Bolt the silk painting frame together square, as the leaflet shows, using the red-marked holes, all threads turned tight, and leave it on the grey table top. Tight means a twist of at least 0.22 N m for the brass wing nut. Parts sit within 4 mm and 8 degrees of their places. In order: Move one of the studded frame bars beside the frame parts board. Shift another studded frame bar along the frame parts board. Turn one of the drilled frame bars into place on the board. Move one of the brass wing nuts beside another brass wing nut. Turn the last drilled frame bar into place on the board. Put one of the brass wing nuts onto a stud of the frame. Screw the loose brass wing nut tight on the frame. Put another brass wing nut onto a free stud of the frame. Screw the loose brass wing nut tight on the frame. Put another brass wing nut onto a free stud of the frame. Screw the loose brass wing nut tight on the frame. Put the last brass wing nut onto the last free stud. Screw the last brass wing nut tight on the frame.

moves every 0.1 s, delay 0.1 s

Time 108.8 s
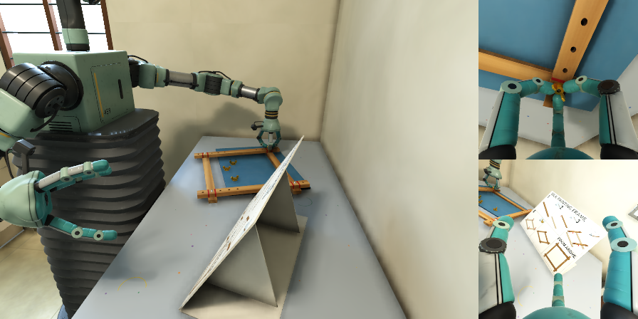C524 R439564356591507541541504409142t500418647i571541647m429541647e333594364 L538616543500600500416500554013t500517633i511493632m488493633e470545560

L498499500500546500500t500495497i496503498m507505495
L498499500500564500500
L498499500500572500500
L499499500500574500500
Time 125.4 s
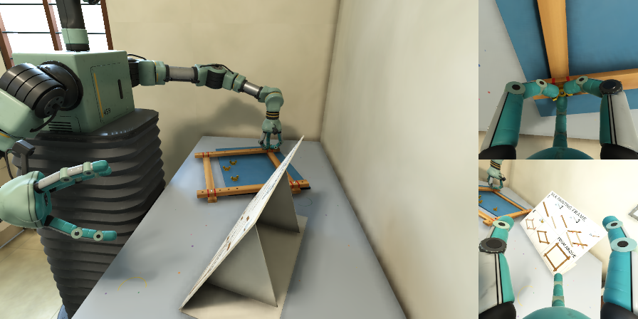C524 R439564355591507541541504409142t500418647i571541647m429541647e333594364 L539616543500600501415500447012t500517631i506496630m483497632e473536557

L499499501500499500500
hold
hold
hold
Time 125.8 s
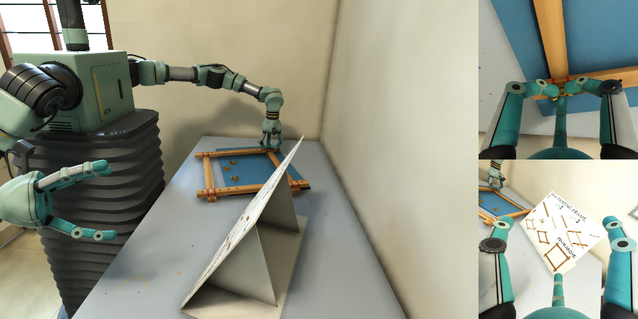C524 R439564356591507541541504409142t500418647i571541647m429541647e333594364 L539616544500600501414500448012t500517631i507496630m483497632e473536556

hold
L499499500498507499500
L499499500498515499500
L499499500498521499500
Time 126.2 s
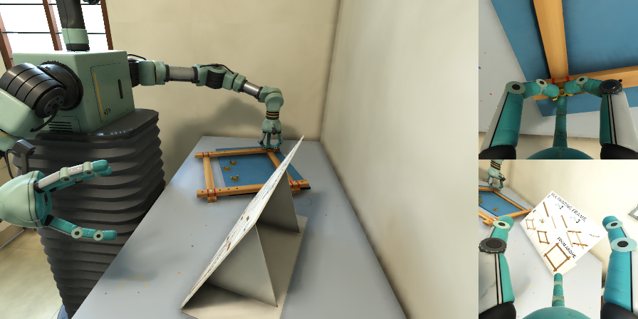C524 R439564356591507541541504409142t500418647i571541647m429541647e333594364 L539616543500600501412500453012t500517631i506496630m483497632e473536557

L499499500498522500500
L499499500498516500500
hold
hold
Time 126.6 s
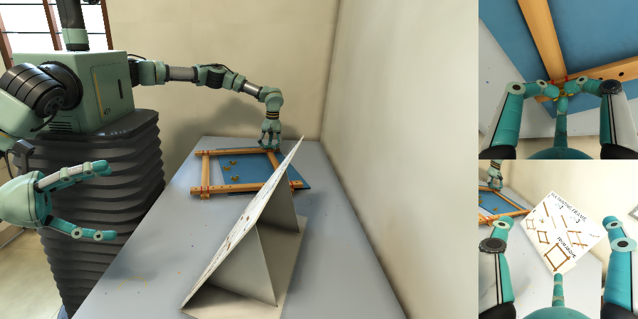C524 R439564356591507541541504409142t500418647i571541647m429541647e333594364 L539616543500600500405500469012t500518631i506496629m482497633e473536557

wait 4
Lt500491493i491506490m521508485
Lt500498498i502500497m509502493
Lt500508501i514492503m496494499
Lt500511502i519489504m491491500
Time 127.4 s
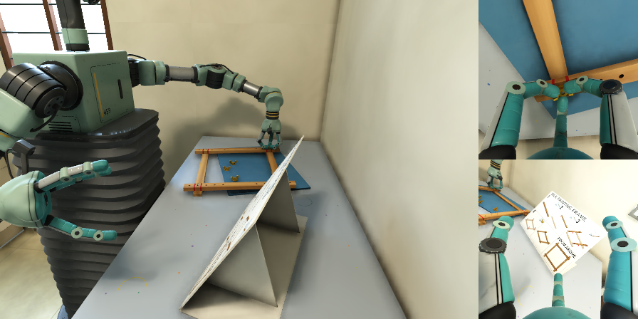C524 R439564356591507541541504409142t500418647i571541647m429541647e333594364 L539616543500600500404500471013t500518631i506496628m482497632e473536557

Lt500512503i518489505m490490501
Lt500510502i510494502m494491501
Lt500503501m497494501
Lm500497500
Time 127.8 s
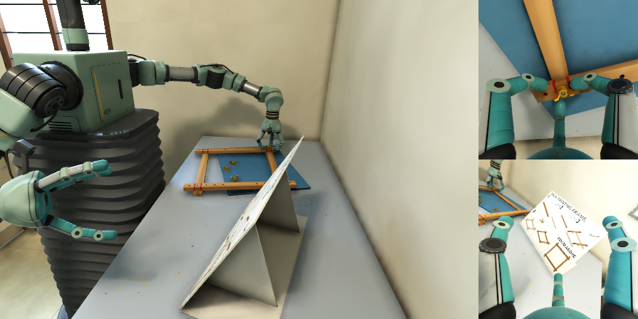C524 R439564356591507541541504409142t500418647i571541647m429541647e333594364 L539616543500600499404500472041t500530633i524486632m474488632e473536557

Lm501500500
Lt500499500
hold
hold
Lt500499499
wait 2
L499499500
R501499504505499502500t500505500i496498500m504498500
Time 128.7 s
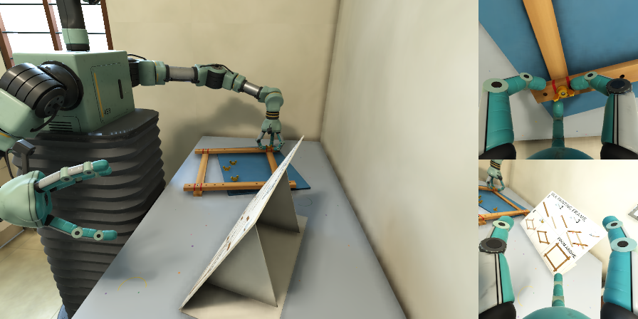C524 R439564356591507541541504409142t500418647i571541647m429541647e333594364 L539617543500600499404500472042t500529632i525485632m475485632e473536557

R506499510513497505500
R511499518523494509500i496498500m504498500
R516498525531491513500t500503500i497498500m503498500
R520498531535488517500t500503500i497498500m503498500
